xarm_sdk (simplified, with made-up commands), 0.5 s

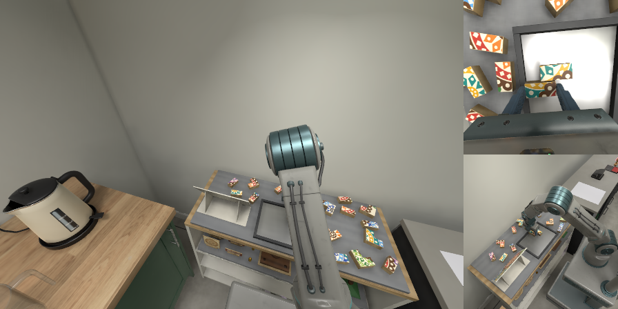R 524 32 851, 0 -15 -99, -100 3 0, 58. Base. Camera 6 174 1555, 75 22 -62, 28 -96 0
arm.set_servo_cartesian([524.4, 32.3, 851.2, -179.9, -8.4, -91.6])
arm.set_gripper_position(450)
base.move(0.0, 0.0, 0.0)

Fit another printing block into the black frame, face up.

arm.set_servo_cartesian([523.4, 32.7, 849.4, -179.9, -8.3, -91.6])
arm.set_gripper_position(566)
base.move(0.1, 0.0, 0.0)
